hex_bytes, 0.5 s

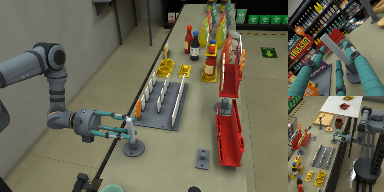R -96 558 555, 96 1 -29, -29 -1 -96, 54. Base. Camera 649, -5 60 80, 100 9 0

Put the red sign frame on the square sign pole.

A9A7D58056F04F9826943800800800
